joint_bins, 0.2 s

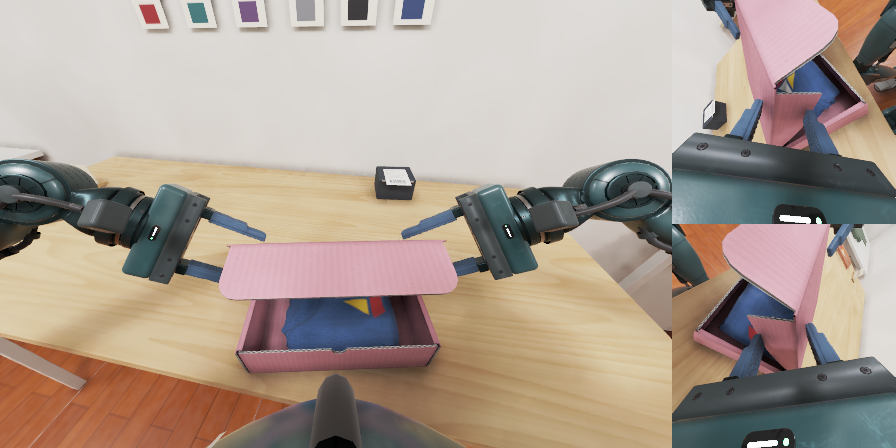R joints 79 76 -69 131 -55 51 -98, 349 -124 949, 10 82 -56, 54 43 73, 59. L joints 59 74 -45 133 -60 57 -91, 340 127 954, 11 -82 -57, -56 42 -71, 58. Torso joints 247. Base. Head 0 38. Camera 116 0 1188, 79 0 -62, 0 -100 0

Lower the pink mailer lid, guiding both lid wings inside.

128 127 128 128 128 128 128 130 128 128 128 128 128 128 128 133 128 128 128 128 128 128
